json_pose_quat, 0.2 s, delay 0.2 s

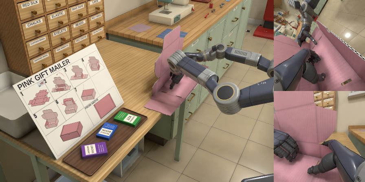R 695 -112 828, 24 72 -65, 93 3 38, 80, tips 26 0 126, 21 95 126, 4 96 126, -12 93 122, -27 95 107. L 661 34 818, 31 -1 -95, -4 100 -2, 49, tips 13 -18 124, 19 -81 125, 4 -82 125, -12 -83 122, -28 -85 109. Base. Camera 171 1157 1554, 45 -71 -54, -84 -54 0
{"right": {"position": [0.695, -0.112, 0.828], "rotation": [0.151, -0.575, -0.702, -0.392], "gripper": 0.080, "thumb": [0.026, 0.000, 0.126], "index": [0.021, 0.095, 0.126], "middle": [0.004, 0.096, 0.126], "ring": [-0.012, 0.093, 0.122], "little": [-0.027, 0.095, 0.107]}, "left": {"position": [0.661, 0.034, 0.818], "rotation": [0.155, -0.023, 0.988, -0.007], "gripper": 0.049, "thumb": [0.013, -0.018, 0.124], "index": [0.019, -0.081, 0.125], "middle": [0.004, -0.082, 0.125], "ring": [-0.012, -0.083, 0.122], "little": [-0.028, -0.085, 0.109]}, "base": [0.000, 0.000, 0.000]}

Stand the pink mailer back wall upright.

{"right": {"position": [0.695, -0.107, 0.813], "rotation": [0.142, -0.574, -0.705, -0.393], "gripper": 0.070, "thumb": [0.016, 0.006, 0.126], "index": [0.021, 0.092, 0.126], "middle": [0.004, 0.094, 0.126], "ring": [-0.013, 0.093, 0.122], "little": [-0.027, 0.093, 0.108]}, "left": {"position": [0.661, 0.037, 0.804], "rotation": [0.148, -0.020, 0.989, 0.003], "gripper": 0.054, "thumb": [0.015, -0.013, 0.125], "index": [0.021, -0.081, 0.125], "middle": [0.004, -0.081, 0.125], "little": [-0.028, -0.086, 0.110]}}
